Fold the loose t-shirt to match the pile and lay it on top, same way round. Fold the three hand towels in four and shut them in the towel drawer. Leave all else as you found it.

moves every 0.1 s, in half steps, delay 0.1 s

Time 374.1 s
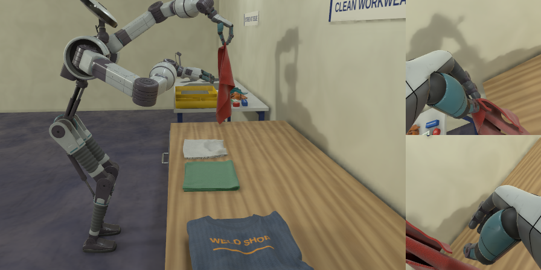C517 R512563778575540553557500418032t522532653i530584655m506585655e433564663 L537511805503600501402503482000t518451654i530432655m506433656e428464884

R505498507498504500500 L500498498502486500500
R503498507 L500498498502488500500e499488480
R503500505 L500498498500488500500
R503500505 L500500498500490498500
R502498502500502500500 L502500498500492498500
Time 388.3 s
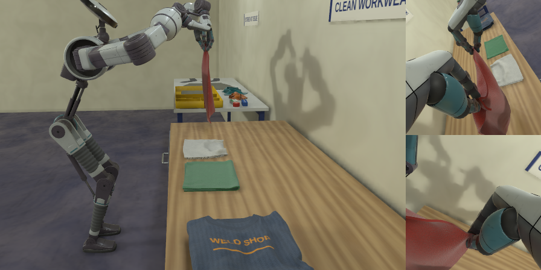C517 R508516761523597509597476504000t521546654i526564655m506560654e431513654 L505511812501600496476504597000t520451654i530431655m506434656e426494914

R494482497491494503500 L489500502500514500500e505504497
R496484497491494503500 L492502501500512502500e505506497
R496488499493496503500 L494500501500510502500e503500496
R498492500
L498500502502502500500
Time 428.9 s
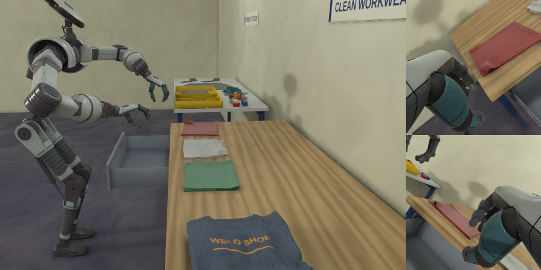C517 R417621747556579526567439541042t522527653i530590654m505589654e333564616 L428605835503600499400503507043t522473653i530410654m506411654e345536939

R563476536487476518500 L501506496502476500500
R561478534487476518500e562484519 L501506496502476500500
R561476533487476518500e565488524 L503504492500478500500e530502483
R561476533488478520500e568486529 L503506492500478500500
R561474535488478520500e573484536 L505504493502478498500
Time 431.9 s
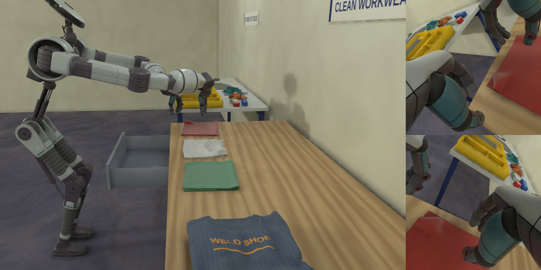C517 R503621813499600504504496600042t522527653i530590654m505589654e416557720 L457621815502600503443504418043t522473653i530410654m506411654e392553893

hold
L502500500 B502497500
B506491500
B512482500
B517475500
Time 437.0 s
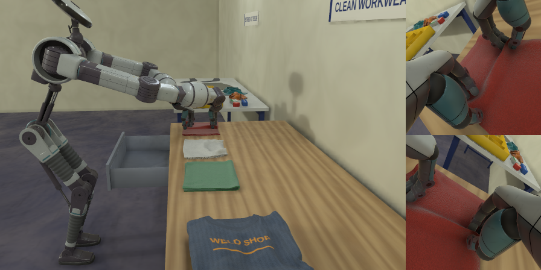C517 R519640791500600504504496600006t523549649i529575653m506575652e430567703 L478640791502600503443503418027t521467653i530420655m506419654e409563866

Rt501513496i500488497m500496499 Lt500494500i500507500m500505500
Rt501514495i500487496m500495499 Lt501494500i500507500m500505500
Lt501494500i500508499m500505500
Rt501515495i500487496m500495499 Lt500494500i499509499m500506500
Ri499486496 Lt500494500i499509499m500506500
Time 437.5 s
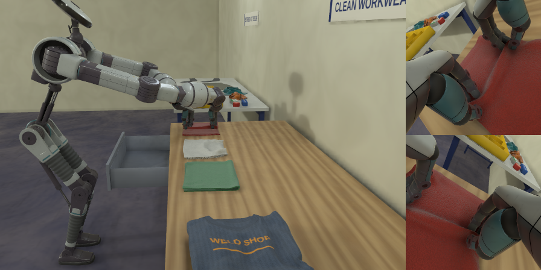C517 R519640791500600504504496600004t523550650i530574653m506573653e430567703 L478640791502600503443504418014t521460654i531427656m506425655e409563866

Rm500495498 Lt500493500i499503499m500506500
Rt501517494i499485495m500494498 L498508502t500492499m500507499
Lt500496499m500507499
Lm500507499
Rt501518493i500484494m501494498 Lt501491497i500508498m500504498
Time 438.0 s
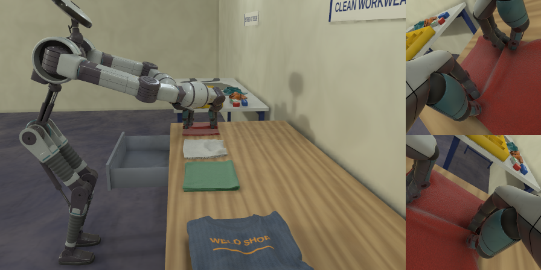C517 R519640791500600504504496600003t523550651i529574654m505572653e430567703 L478640791503600503443504418006t521456654i530428656m505432656e409563866

Lt502481494i500514495m501506496
Lt503472490i499519493m501509495
Lt503471489i499518492
R502506500 Lm501510495
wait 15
R502496500e502490498 L500498502
R502488500 L500488502
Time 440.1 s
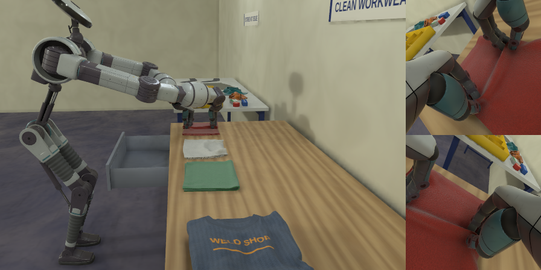C517 R519640791500600504504496600002t523550651i530574654m506571653e430567703 L478640791502600503443504418001t521453653i530430655m506432655e409563866

R502476500 L500478502
R500472500 L498474500
R502464498 L498468500e504480503
R502466498 L498468498e506478503
R502470498 L500472500
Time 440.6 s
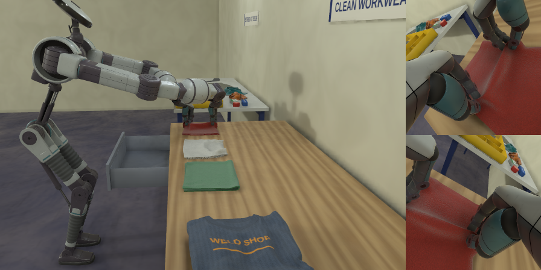C517 R519633791500600504504496600002t523550651i530574654m506571653e431564700 L478633792502600503443504418001t521452653i530430655m506432655e409560867

R500480500 L498480500
R502486500 L500486500
hold
hold
hold
R502490500 L498492500
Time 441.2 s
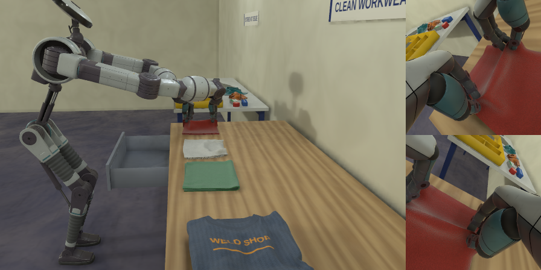C517 R519630791500600504504496600002t523550651i530574654m506571653e432562699 L478629791502600503443504418001t521452653i530430655m506432655e410557868

R502478500 L498480500
R502464500 L500468500
R500458498e506472489 L498462500
R500454498 L498456500
R502452498 L500454500e506470503
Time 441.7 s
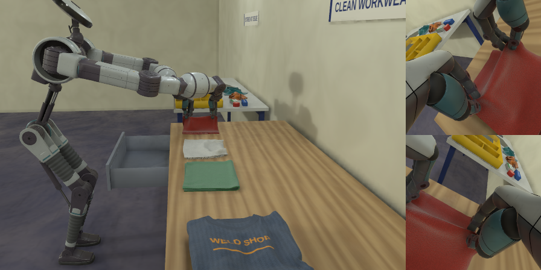C517 R519623791500600504504496600002t523550651i530574654m506571653e433559697 L478622791502600503443504418001t521452653i530430655m506432655e410555868

R502452500500500500500 L500456500e508456501
R502452500 L500454500e510440502
R502450500 L500452500e510432500
R500452500 L498454500e508432499
R502452500 L500454500e507432497
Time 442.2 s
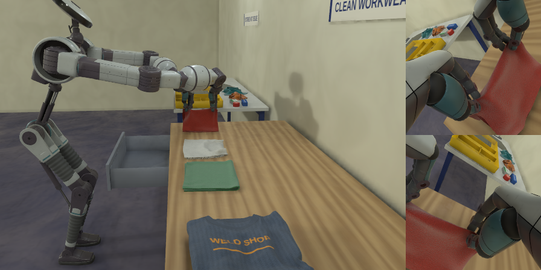C517 R519611791500600504504496600002t523550651i530574654m506571653e434553695 L478611791502600503443504418001t521452653i530430655m506432655e412543869

R502452498 L500454500e505434497
R500462498 L500464500e502454498
R500470498 L500472500e500474502
R502484500 L498486500
hold
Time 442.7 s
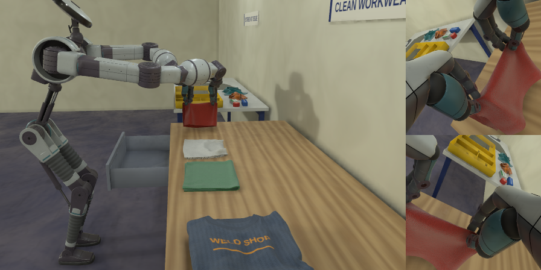C517 R519601791500600504504496600002t523550651i530574654m506571653e434547693 L478601791502600503443504418001t521452653i530430655m506432655e413529869

L500500500
hold
hold
hold
hold
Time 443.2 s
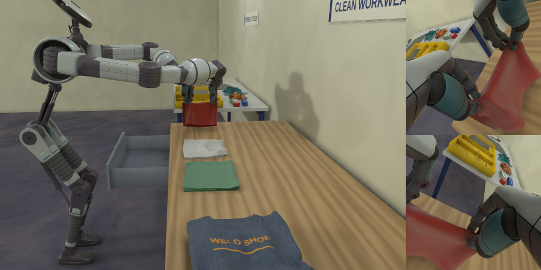C517 R519601791500600504504496600002t523550651i530574654m506571653e435547694 L478601792502600503443504418001t521452653i530430655m506432655e413529869

hold
hold
hold
hold
hold
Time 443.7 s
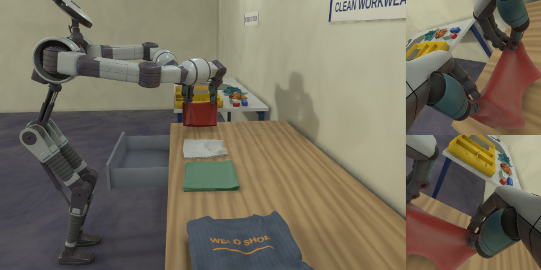C517 R519601791500600504504496600002t523550651i530574654m506571653e435547694 L478601792502600503443504418001t521452653i530430655m506432655e413529869

hold
hold
hold
hold
hold
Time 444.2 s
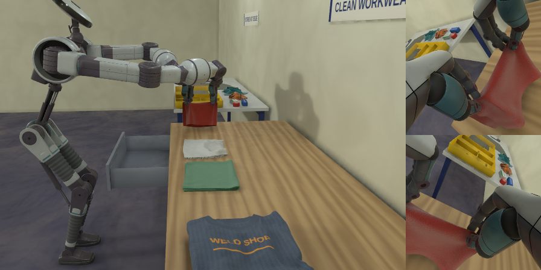C517 R519601791500600504504496600002t523550651i530574654m506571653e435547694 L478601792502600503443504418001t521452653i530430655m506432655e413529869

hold
hold
hold
hold
hold
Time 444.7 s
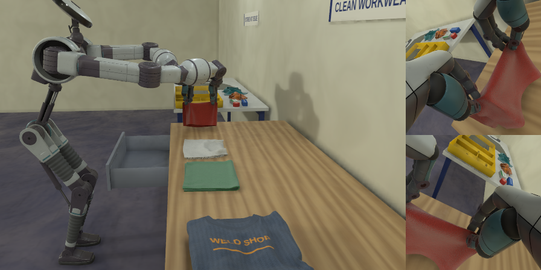C517 R519601791500600504504496600002t523550651i530574654m506571653e435547694 L478601792502600503443504418001t521452653i530430655m506432655e413529869

hold
hold
hold
R497498495500504500500 L496500501500502500500
R494498491500508500500 L491500503500506500500
R490498486500512500500 L489500504500510500500
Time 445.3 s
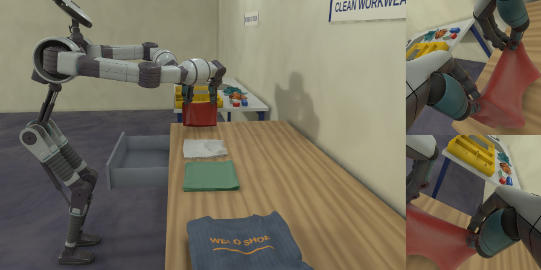C517 R519601790500600503506497600002t523550651i530574654m506571653e435547693 L478601792502600503443504418001t521452653i530430655m506432655e412529869

R487498483500514500500 L487500506500514500500
R483498481500516498500 L484500507500516500500
R479498480500518500500 L480500507500518500500
R476500475500522500500 L480500511500520500500
R474498473500524500500 L480500511500522502500
